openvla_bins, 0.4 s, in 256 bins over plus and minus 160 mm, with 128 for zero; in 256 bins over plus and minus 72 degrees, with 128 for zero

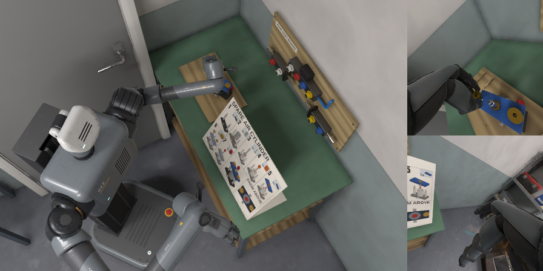R 58 319 1443, 4 40 91, 91 36 -20, 96, tips 17 -13 122, 29 106 124, 6 107 125, -18 107 121. L 45 -286 1894, 5 40 91, 22 89 -40, 17, tips 17 -29 123, 25 -62 125, 6 -63 125, -13 -42 57. Camera 1745, -4 -40 -91

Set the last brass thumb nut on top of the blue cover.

128 128 128 128 128 128 255 128 128 128 128 128 128 128 128 128 128 128 128 127 130 130 128 124 119 5 128 128 128 128 128 128 128 128 128 128 128 128
